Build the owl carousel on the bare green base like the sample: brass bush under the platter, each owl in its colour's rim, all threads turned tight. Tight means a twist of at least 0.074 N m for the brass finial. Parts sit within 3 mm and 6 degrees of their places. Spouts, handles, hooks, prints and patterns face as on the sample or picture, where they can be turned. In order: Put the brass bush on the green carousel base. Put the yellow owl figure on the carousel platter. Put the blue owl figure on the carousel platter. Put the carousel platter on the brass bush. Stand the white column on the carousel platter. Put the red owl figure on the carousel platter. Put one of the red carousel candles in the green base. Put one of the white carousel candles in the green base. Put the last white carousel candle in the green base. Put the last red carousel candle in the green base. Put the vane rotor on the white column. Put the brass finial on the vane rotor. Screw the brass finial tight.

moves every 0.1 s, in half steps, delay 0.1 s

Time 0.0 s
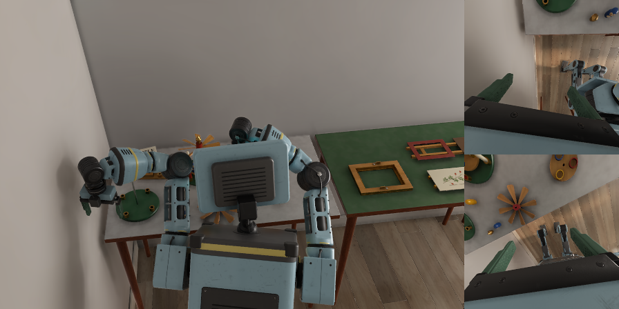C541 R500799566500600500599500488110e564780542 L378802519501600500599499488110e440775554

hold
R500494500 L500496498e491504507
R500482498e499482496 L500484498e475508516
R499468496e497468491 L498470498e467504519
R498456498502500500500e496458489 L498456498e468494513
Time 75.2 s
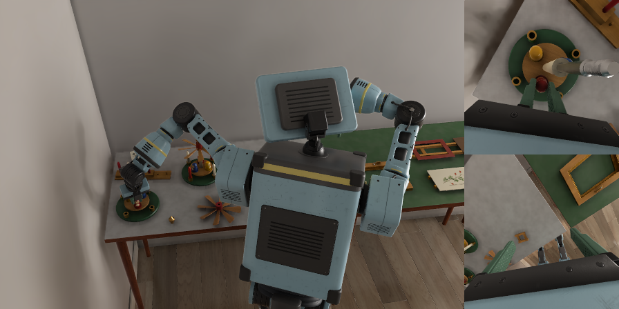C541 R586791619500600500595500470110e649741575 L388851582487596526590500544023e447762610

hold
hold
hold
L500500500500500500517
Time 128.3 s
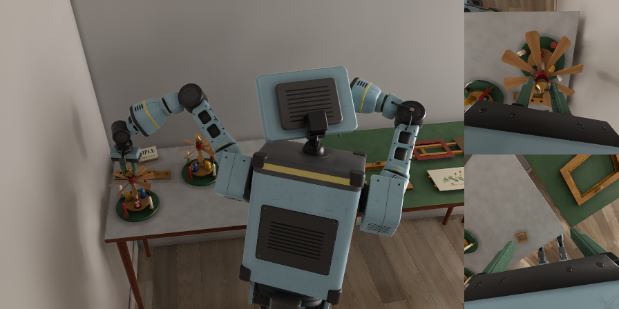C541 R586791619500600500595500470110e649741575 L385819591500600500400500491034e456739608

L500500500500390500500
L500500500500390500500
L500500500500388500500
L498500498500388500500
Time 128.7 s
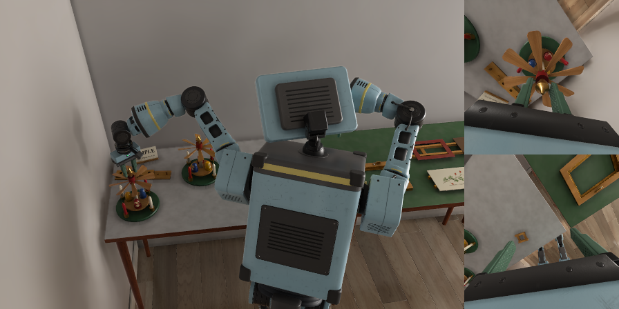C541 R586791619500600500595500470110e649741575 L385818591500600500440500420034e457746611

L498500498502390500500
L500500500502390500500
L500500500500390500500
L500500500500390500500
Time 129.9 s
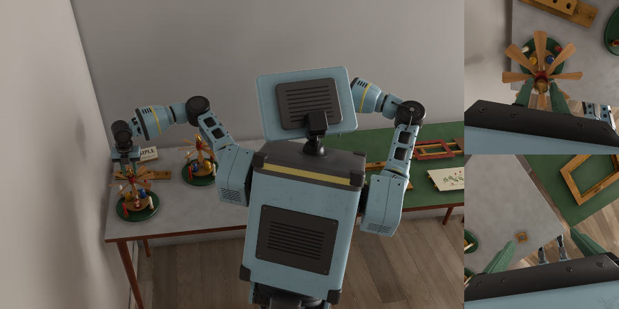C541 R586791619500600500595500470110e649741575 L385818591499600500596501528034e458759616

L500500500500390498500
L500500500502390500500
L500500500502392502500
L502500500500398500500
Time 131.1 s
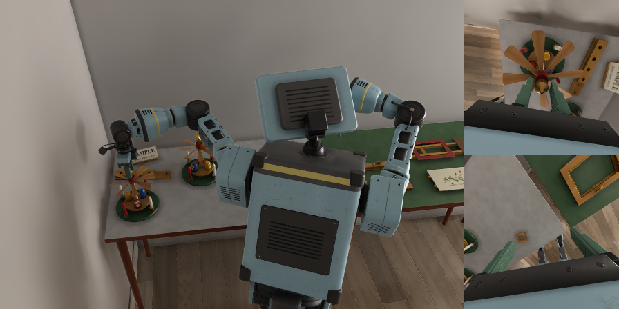C541 R586791619500600500595500470110e649741575 L385818590501600499497501600025e457763616

hold
L502500500500504500500
L500502500500522500496
L500502500500544500500
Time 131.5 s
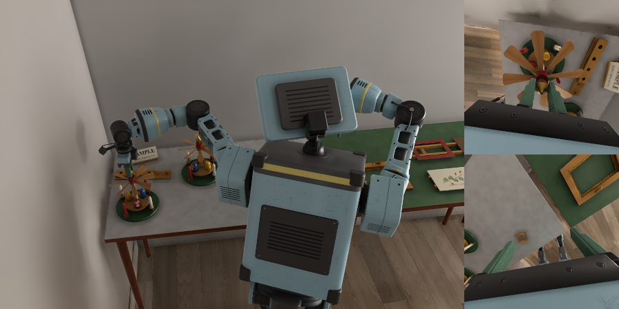C541 R586791619500600500595500470110e649741575 L385818590501600500504500600024e457763616

L500504500500574500500
L500504500500598500500
L500504500500608500500
L500504500500610500500
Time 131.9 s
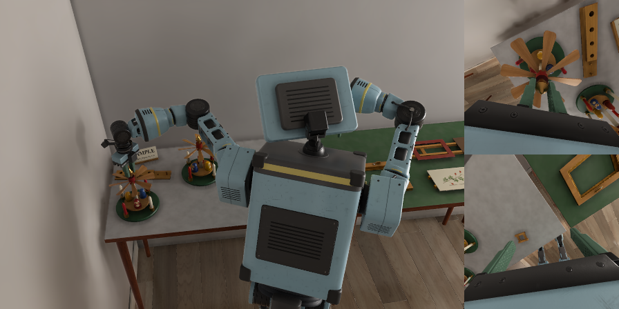C541 R586791619500600500595500470110e649741575 L385818590500600500565500576024e457761616

L500504500500612500500
L500504500498612500500
L500504500498612500500
L500504500500612500500
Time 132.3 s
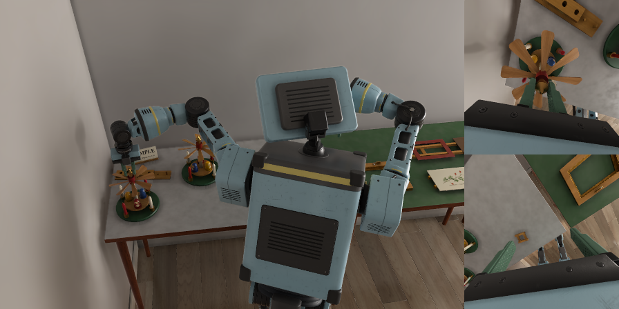C541 R586791619500600500595500470110e649741575 L385818590500600500600500503024e457759615

L500504502500612500500e503478496
L500504502498610502500
L500504502500610502500
L500504502500612500500
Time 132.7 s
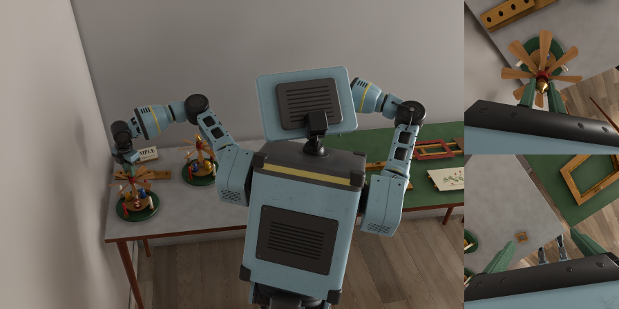C541 R586791619500600500595500470110e649740575 L385818590500600500570500428024e457755614

L500504502500612500500
L500504502500612500500
L500504502498612500500
L502504502498612500500
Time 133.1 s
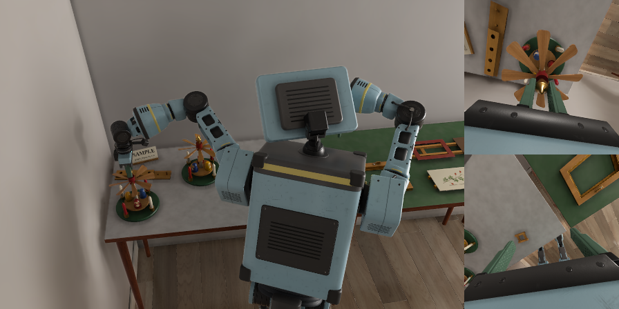C541 R586791619500600500595500470110e649741575 L385818590500600500504500400024e457751613

L502504502498612500500e496470487
L502504500498612500500
L502504500498612500500
L502504500498610500500
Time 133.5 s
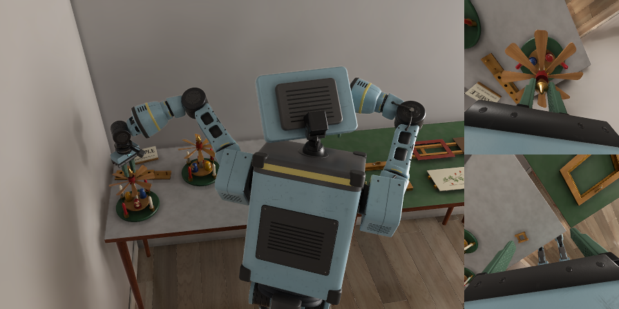C541 R586791619500600500595500470110e649741575 L385818591500600501421501438024e456744610

L502504500498610500500
L502504500500612500500
L502504500500612500500
L502504500500612502500
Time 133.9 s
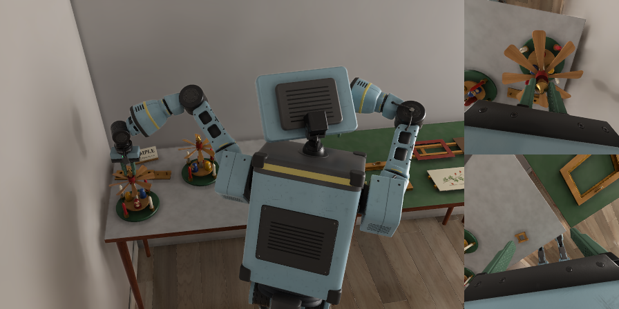C541 R586791619500600500595500470110e649741575 L385818591501600500401501516024e455738606

L502504500500612500500
L502504500500608500500
L500504500500596500500
L500504500500578500500
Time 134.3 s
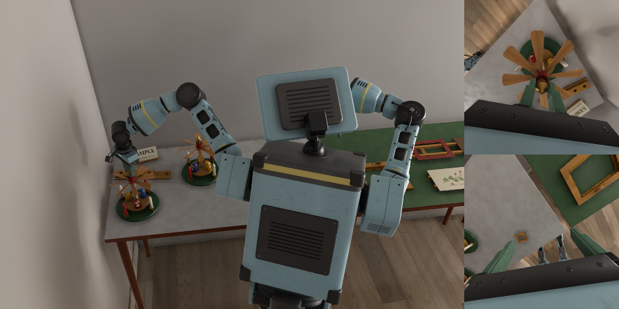C541 R586791619500600500595500470110e649741575 L385818591501600500442500581024e454732601

L500504500500546500500
L500504500500518500500
hold
hold
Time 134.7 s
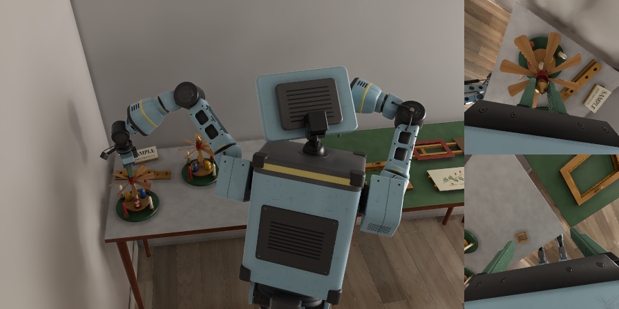C541 R586791619500600500595500470110e649741575 L385818591501600500461500592024e453730599

L500504500500498500510
hold
hold
L500502500
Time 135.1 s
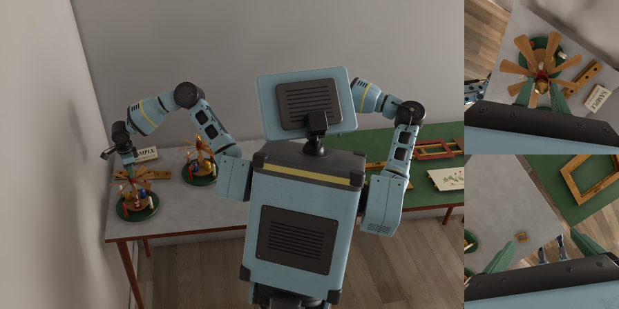C541 R586791619500600500595500470110e649741575 L385819591501600500460500592034e453730600

L500500500500498500500
L500500500500480500500
L500500500500454500500
L500500500500426500500
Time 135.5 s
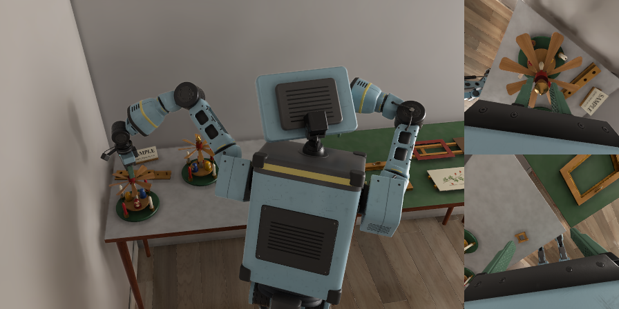C541 R586791619500600500595500470110e649741575 L385819591501600500446500584034e453731601

L500500500500402500500
L500500500500392500500
L500500500500390500500
L500500500502390500500
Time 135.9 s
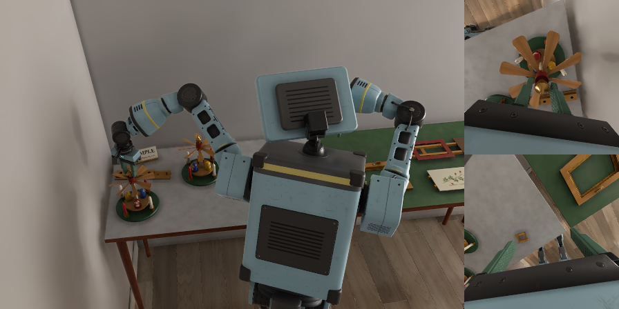C541 R586791619500600500595500470110e649741575 L385819591501600500402501522034e455738606

L500500500502390500500
L500500500500390500500
L498500500500390500500
L498500500500388500500
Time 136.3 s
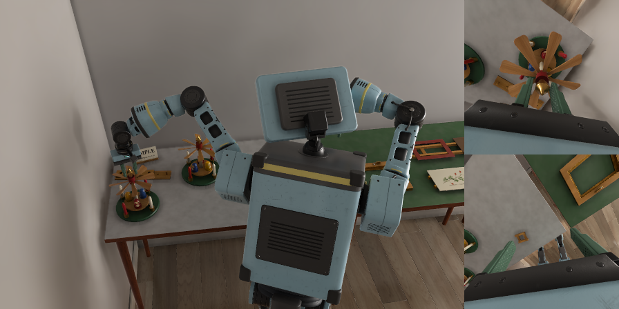C541 R586791619500600500595500470110e649741575 L385819591500600500418500443034e456744610

L500500500500388500500
L500500500500390500500
L500500500502390500500
L500500498502390500500
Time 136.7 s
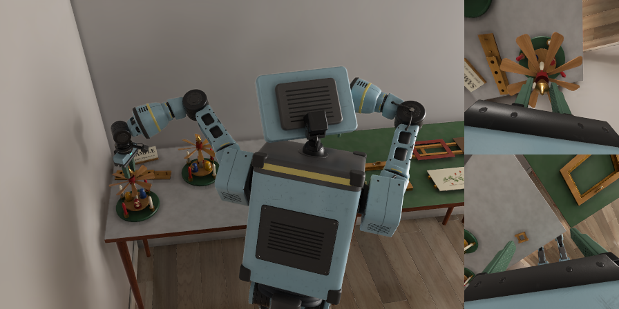C541 R586791619500600500595500470110e649741575 L385819591500600500488500401034e457750613

L500500498500390500500
L500500500500388500500
L500500500500388500500
L500500500500390500500
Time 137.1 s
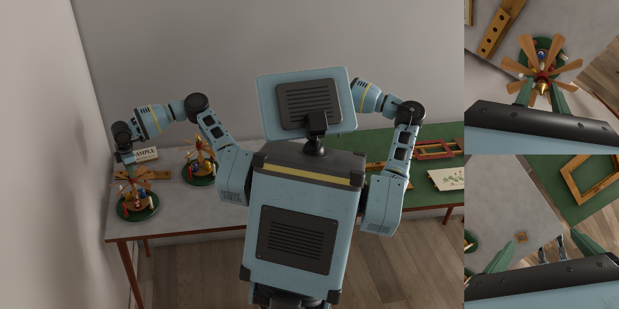C541 R586791619500600500595500470110e649741575 L385819591500600500565500424034e458755615

L500500500502390500500
L500500500502390500500
L500500498502388500500
L500500498500388500500
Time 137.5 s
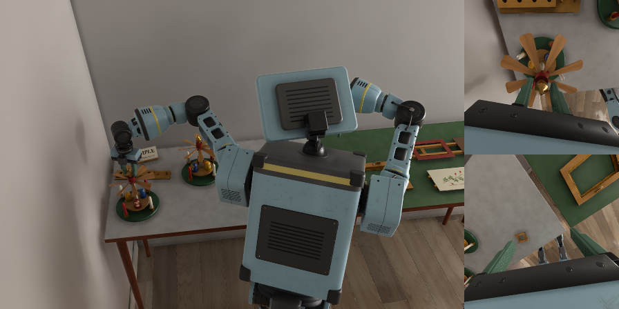C541 R586791619500600500595500470110e649741575 L385819590499600500600501497034e458759615

L502500500500390498500
L500500502500390500500
L500500500502388500500
L502500500502388500500
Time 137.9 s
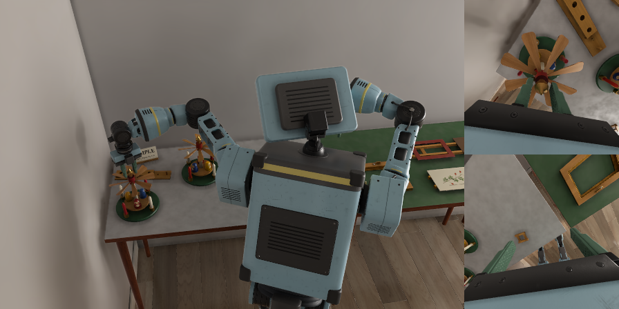C541 R586791619500600500595500470110e649741575 L385819590500600500569500572034e458762616

L500500500500392500500
L500500502500404500500
L500500500502422500500
L500500500502454500500
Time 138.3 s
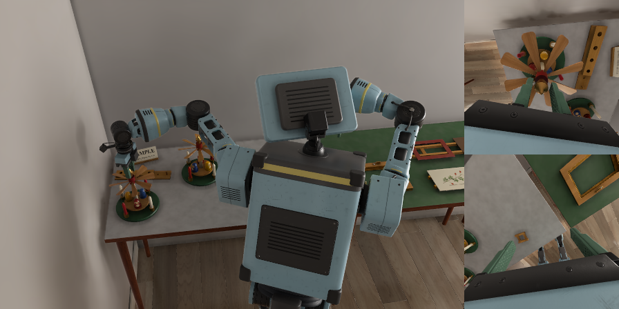C541 R586791619500600500595500470110e649741575 L385819591500600500505500600034e457764616

L500500500500484500500
hold
L500500500500500500487
hold
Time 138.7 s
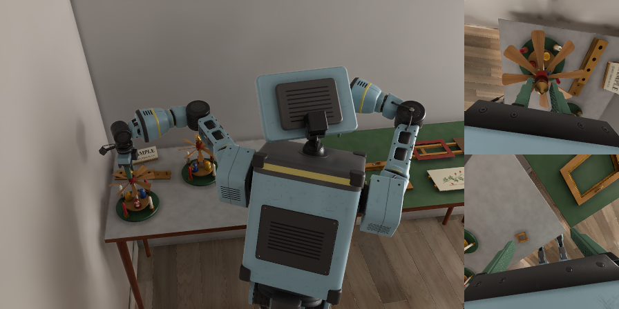C541 R586791619500600500595500470110e649741575 L385819591500600500497500600030e457764616

hold
hold
L500500500500504500500
L500500500500522500496
L500502500500544500500
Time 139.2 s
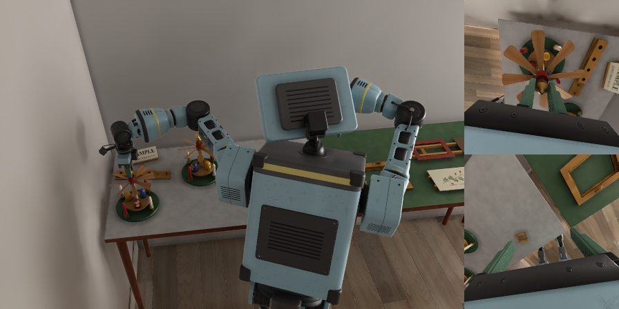C541 R586791619500600500595500470110e649741575 L385819590500600500500500600024e457764616

L500502500500574500500
L500504500498598500500
L500504500498608500500
L500504500498610500500
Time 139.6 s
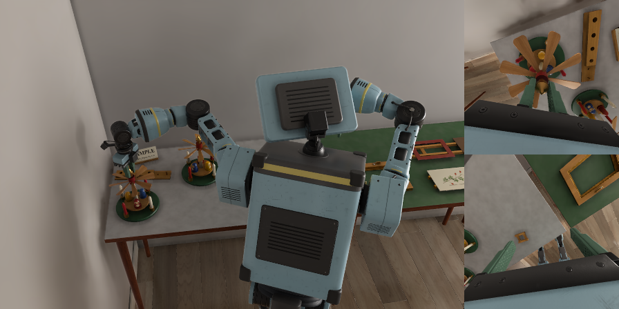C541 R586791619500600500595500470110e649741575 L385819590500600500557500582024e457762616

L500504502498610500500
L500504502498612500500
L500504502498612502500
L500504502498610502500e502484498
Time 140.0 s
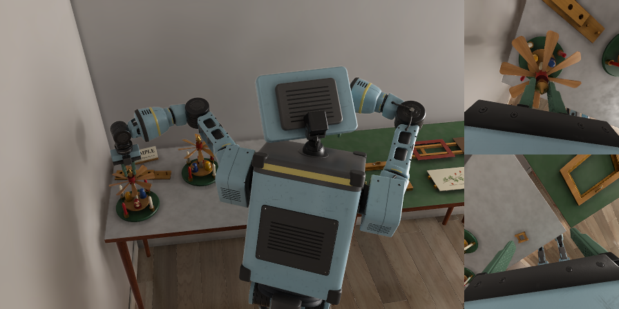C541 R586791619500600500595500470110e649741575 L385819590500600500599500513024e457759615

L500504502498610502500
L500504502500612500500
L500504502500612500500
L502504502500612500500
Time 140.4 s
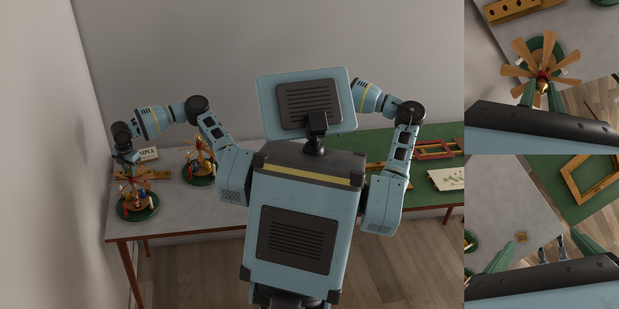C541 R586791619500600500595500470110e649741575 L384819590500600500576500436024e457756615

L502504502500610500500
L502504502500610500500
L502504502498612500500e497476491
L502504502498612500500
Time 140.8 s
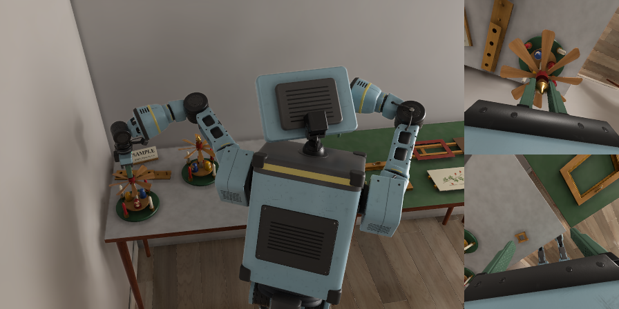C541 R586791619500600500595500470110e649741575 L384819590500600500504500400024e457751613

L502504500500610500500
L502504500498610500500
L502504500498610500500
L502504500498612500500
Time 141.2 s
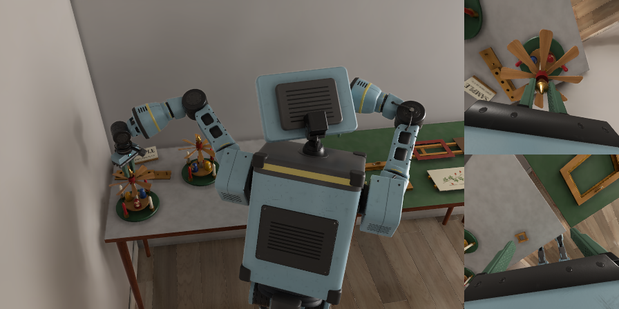C541 R586791619500600500595500470110e649741575 L385819591500600501429501430024e456746611

L502504500498612500500
L502504500498610502500
L502504500500610502500
L502504500500612500500
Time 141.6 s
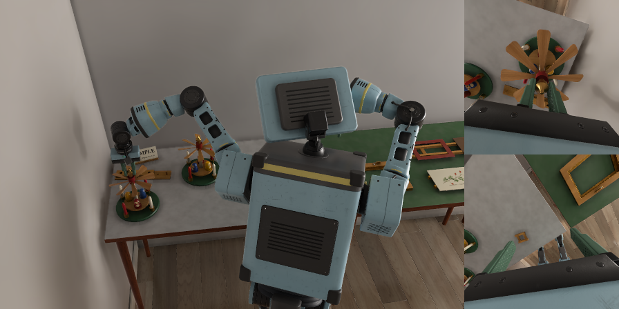C541 R586791619500600500595500470110e649741575 L385819591500600500400500506024e456740608

L500504498500612500500
L500504498500608500500
L500504500500596500500
L500504500500578500500
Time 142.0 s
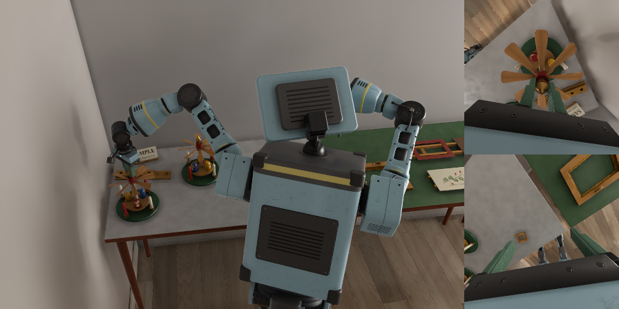C541 R586791619500600500595500470110e649741575 L385819591501600500436500577024e454734603

L500504500500546500500
hold
hold
L500504500500500500510
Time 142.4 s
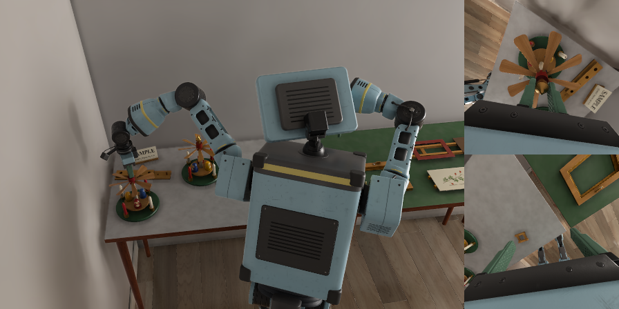C541 R586791619500600500595500470110e649741575 L385819591501600500460500592024e453732601

hold
hold
hold
L500500500500496502500
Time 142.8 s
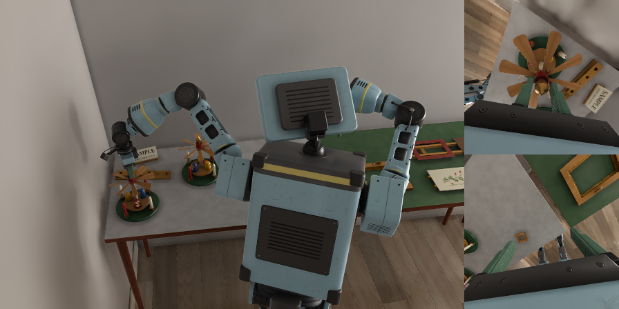C541 R586791619500600500595500470110e649741575 L385820591501600500461500592034e453732601

L500500500500478500500
L500500500500454500500
L498500500500426500500
L500500500500404500500
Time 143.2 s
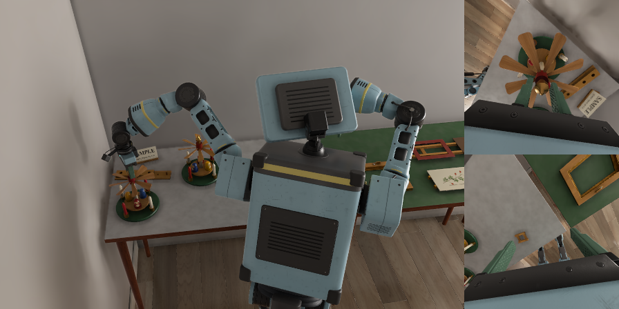C541 R586791619500600500595500470110e649741575 L385820591500600500440500580034e454735604

L500500500500392500500
L500500500502390500500
L500500500502390500500
L500500500500388500500
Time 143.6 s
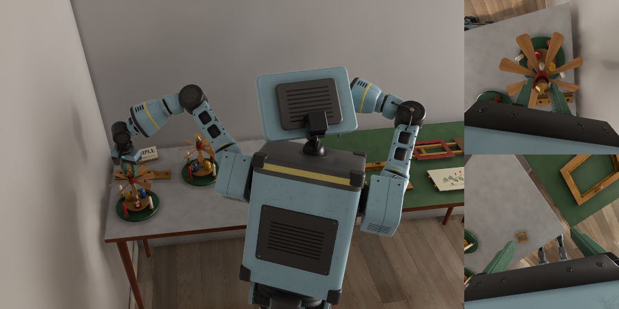C541 R586791619500600500595500470110e649741575 L385820591500600501401500512034e456741608

L500500500500388500500
L500500500500390500500
L500500500502390500500
L498498500502390500500
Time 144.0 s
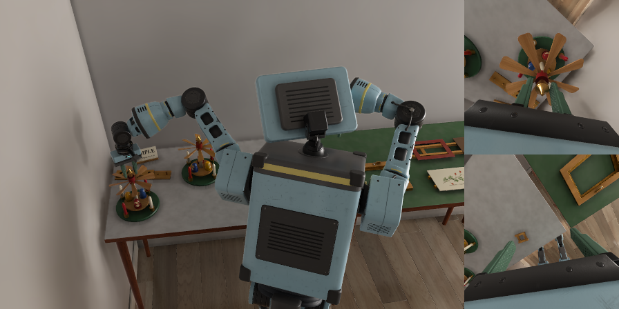C541 R586791619500600500595500470110e649741575 L385819591500600500425500434034e457747612

L498498500500390500500
L500500500500390500500
L500502500502388500500
L500500498502388500500
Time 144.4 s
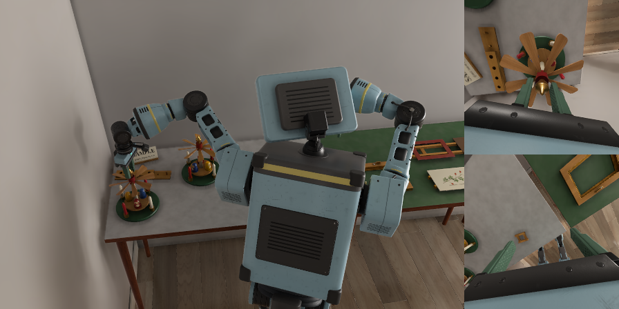C541 R586791619500600500595500470110e649741575 L385819591499600500498500400034e457752614

L500500498500390500500
L500500500500390500500
L500500500500390500500
L500500500502388500500
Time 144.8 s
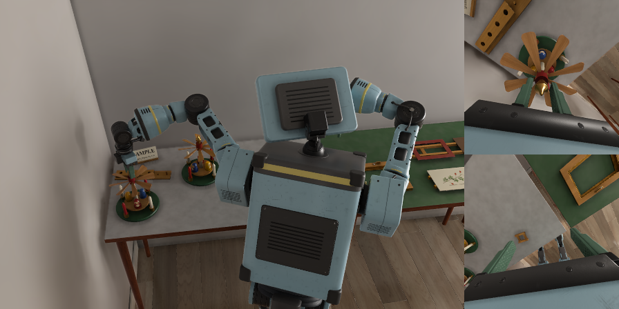C541 R586791619500600500595500470110e649741575 L385819591499600500573500431034e458757615

L500500500502388500500
L500500498500390500500
L500500500500390500500
L502500500502388500500
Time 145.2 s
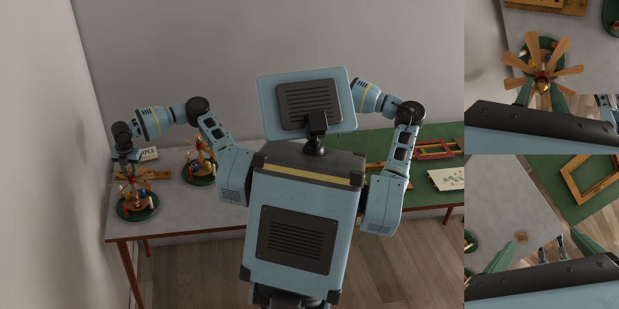C541 R586791619500600500595500470110e649741575 L385819590500600499600501508034e458761616

L502500500502388500500
L500500500502390498500
L500500502502390500500
L500500500500390500500
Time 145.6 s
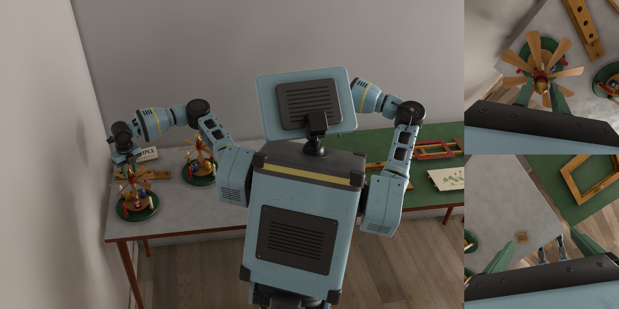C541 R586791619500600500595500470110e649741575 L385819590500600500561500579034e457763616

L502500500500402500500
L500500500500418500500
L500500502502450500500
hold
